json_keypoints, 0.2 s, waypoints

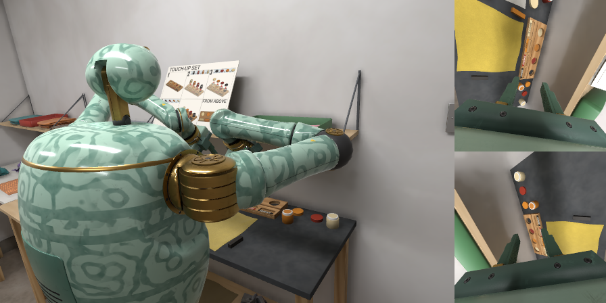R 450 -70 291, 62 -1 -78, -78 3 -62, 44. L 450 116 289, 63 0 -78, 78 -2 63, 44. Base. Camera -304 -579 613, 74 61 -28, 61 -79 -9
{"right": {"points": [375.5, -68.8, 384.5, 475.3, -70.5, 310.5, 424.8, -68.8, 270.5]}, "left": {"points": [375.2, 116.1, 382.6, 475.4, 115.4, 309.1, 425.2, 116.5, 268.9]}, "base": [0.0, 0.0, 0.000]}

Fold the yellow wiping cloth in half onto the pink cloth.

{"right": {"points": [378.4, -46.9, 351.9, 474.9, -48.5, 272.3, 416.6, -46.6, 232.8]}, "left": {"points": [378.1, 138.7, 350.0, 474.9, 137.3, 270.9, 416.9, 139.0, 231.2]}, "base": [0.1, 0.1, 0.000]}
